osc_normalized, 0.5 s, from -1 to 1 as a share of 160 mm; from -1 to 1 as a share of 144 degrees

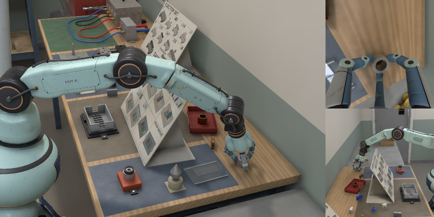R 724 -171 873, 33 12 -94, 72 -67 18, 35, tips 0 -25 146, 23 13 146, -22 13 146. Base. Camera 120 -1218 1784, 23 82 -52, 97 -25 3

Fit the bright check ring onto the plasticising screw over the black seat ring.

[-0.086, -0.052, 0.394, 0.000, 0.000, 0.000, 0.72, 0.000, 0.013, -0.002, -0.009, -0.007, -0.005, 0.015, -0.007, -0.005, 0.000, 0.000, 0.000]
